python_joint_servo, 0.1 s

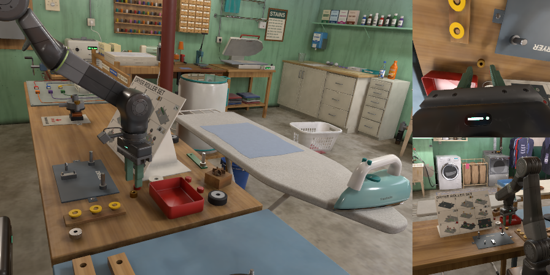R joints -6 27 96 0 57 -8, 493 -20 55, 0 0 -100, -24 97 0, 40. Torso joints 382. Base. Camera 236 -830 501, 49 81 -34, 87 -49 9
arm.servo_j([-0.106, 0.476, 1.673, -0.003, 0.990, -0.131])
arm.gripper.move(0.040)
torso.move(0.382)
base.move(0.000, 0.000, 0.000)

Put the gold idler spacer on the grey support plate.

arm.servo_j([-0.106, 0.503, 1.692, -0.003, 0.946, -0.131])
